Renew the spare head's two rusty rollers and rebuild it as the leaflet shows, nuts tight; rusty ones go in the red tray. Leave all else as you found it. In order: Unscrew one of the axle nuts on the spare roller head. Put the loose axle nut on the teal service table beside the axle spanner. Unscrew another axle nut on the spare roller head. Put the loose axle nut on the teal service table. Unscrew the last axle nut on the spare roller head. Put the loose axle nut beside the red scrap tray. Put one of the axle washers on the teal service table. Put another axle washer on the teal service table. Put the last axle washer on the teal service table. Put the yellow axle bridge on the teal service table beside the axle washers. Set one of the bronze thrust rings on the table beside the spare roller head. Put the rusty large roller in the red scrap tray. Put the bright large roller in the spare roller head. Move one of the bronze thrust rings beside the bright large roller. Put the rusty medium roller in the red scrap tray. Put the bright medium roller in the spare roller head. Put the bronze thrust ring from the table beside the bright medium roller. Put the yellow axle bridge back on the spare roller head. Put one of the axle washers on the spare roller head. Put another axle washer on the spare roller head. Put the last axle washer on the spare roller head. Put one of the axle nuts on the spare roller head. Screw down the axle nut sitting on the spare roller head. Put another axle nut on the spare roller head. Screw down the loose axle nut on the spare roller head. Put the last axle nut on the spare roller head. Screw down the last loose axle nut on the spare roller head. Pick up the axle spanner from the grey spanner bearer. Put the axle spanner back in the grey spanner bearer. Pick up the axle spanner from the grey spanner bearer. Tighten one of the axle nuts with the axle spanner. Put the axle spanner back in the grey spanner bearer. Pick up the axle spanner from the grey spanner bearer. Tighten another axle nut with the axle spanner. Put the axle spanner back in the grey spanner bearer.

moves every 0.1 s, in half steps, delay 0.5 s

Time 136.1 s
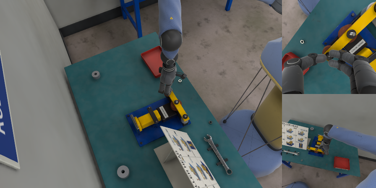C559 R513766416500600500472500404005t500483658i515510661m485510660e519642517

R500498500502410500500
R500498500502410502500
R500498498500410502500
R500498498500410500500
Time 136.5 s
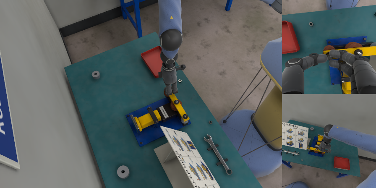C559 R513766417500600499542499409003t500484658i515510661m485510660e520639516

R500498498500408500500e501492494
R500498498500406500500
R500498498500408502500e503490496
R500498498500408502500
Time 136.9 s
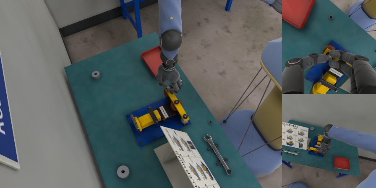C559 R512766417500600500591500458003t500484658i515510661m485510660e520639516

R500498498500408502500
R500498498500408500500e501488494
R500498498500406500500
R502498498500406502500t500506498i500491495m500494497
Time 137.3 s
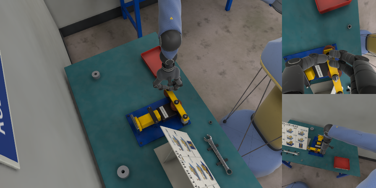C559 R512766416501600500596499527003t500484658i515510661m485510660e520636515

R502498498500408502500e503488496
R502498498500408500500
R503498496500408500500
R502498498500408500500e502488498
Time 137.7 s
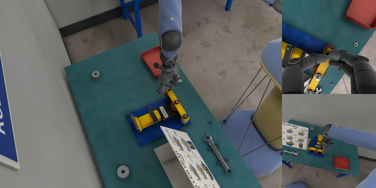C559 R512766416501600500555500584003t500484658i515510661m485510660e520633513

R502498498500406500500
R504498499500406500500
R504498499500408500500e503488496
R504498499500408502500
